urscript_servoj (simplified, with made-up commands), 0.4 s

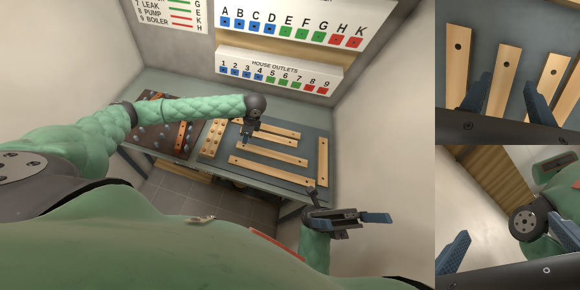R joints -33 4 0 134 0 91 21, 270 -246 1220, -19 5 98, -39 91 -12, 110. L joints 47 33 -72 115 55 -98 -17, 601 38 955, 0 0 -100, 100 -1 0, 48. Torso joints 886. Base. Camera 123 22 1630, 50 16 -85, 31 -95 0
right: servoj([-0.5722, 0.0617, -0.0006, 2.3302, -0.0034, 1.5832, 0.3716])
right: rq_move(0)
left: servoj([0.8249, 0.5717, -1.2516, 1.9993, 0.9562, -1.7023, -0.2985])
left: rq_move(143)
set_torso([0.886])
set_base([0.000, 0.000, 0.0000])

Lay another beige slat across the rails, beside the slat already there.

left: servoj([0.8080, 0.5146, -1.2776, 1.9554, 0.9162, -1.6856, -0.2817])
set_base([0.000, 0.000, 0.0003])
